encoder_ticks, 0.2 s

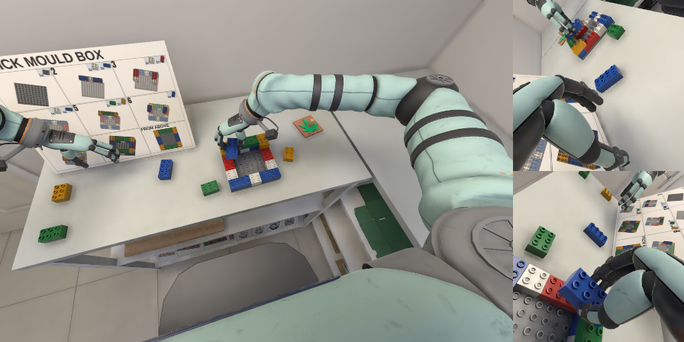R joints 75 54 -71 106 103 -54 2, 468 -54 87, -2 2 -100, 24 97 1, 26, tips 13 21 104, 20 59 105, 4 59 105. L joints 60 73 -57 85 144 -79 -51, 503 300 86, 0 0 -100, -4 100 0, 62, tips 13 -2 104, 20 -77 105, 6 -77 105. Torso joints 224. Base. Head -15 53. Camera 140 -19 529, 46 -16 -87, -26 -96 4
2897,2663,1242,3255,3217,1432,2072,26,13,21,104,20,59,105,4,59,105,2726,2883,1405,3020,3682,1147,1463,62,13,-2,104,20,-77,105,6,-77,105,224,0,0,2048,1872,2647

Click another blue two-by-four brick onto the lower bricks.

2892,2645,1250,3253,3294,1395,1961,11,15,50,93,18,44,101,4,44,99,2726,2884,1405,3020,3682,1147,1463,62,12,-2,104,20,-77,105,6,-77,105,224,0,0,2048,1872,2647
